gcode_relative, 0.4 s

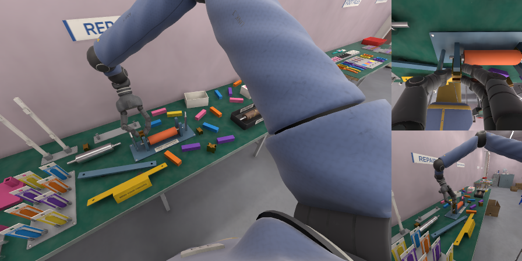R 683 34 870, -51 -8 -86, 11 -99 2, 16, tips 0 -20 176, 15 18 177, -15 19 178. Base. Camera 133 -32 1370, 66 -26 -71, -36 -93 0

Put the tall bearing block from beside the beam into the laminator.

G91 G1 X-0.4 Y-0.2 Z-19.5 A0.0 B0.0 C0.0 S1.1
